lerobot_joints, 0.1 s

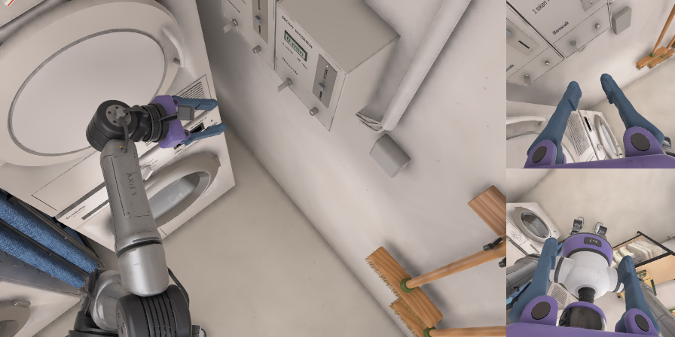R joints 160 -5 -109 59 -18 109 -116, 303 52 133, 0 0 -100, 0 -100 0, 100. L joints 149 -11 68 114 79 82 84, 229 605 83, 68 44 -59, 45 -88 -14, 34. Torso joints 289. Camera 382 217 942, -7 32 -94, 99 12 -3
{"right_j1.pos": 159.9, "right_j2.pos": -5.1, "right_j3.pos": -109.1, "right_j4.pos": 58.6, "right_j5.pos": -18.3, "right_j6.pos": 108.8, "right_j7.pos": -115.9, "right_grip.pos": 100, "left_j1.pos": 148.6, "left_j2.pos": -10.5, "left_j3.pos": 68.3, "left_j4.pos": 114.2, "left_j5.pos": 78.9, "left_j6.pos": 82.0, "left_j7.pos": 83.6, "left_grip.pos": 34, "t1.pos": 288.7}

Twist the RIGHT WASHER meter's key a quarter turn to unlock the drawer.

{"right_j1.pos": 159.9, "right_j2.pos": -5.2, "right_j3.pos": -109.0, "right_j4.pos": 58.6, "right_j5.pos": -18.2, "right_j6.pos": 108.8, "right_j7.pos": -115.9, "right_grip.pos": 100, "left_j1.pos": 147.3, "left_j2.pos": -10.5, "left_j3.pos": 72.1, "left_j4.pos": 119.6, "left_j5.pos": 91.4, "left_j6.pos": 76.1, "left_j7.pos": 80.0, "left_grip.pos": 34, "t1.pos": 288.7}
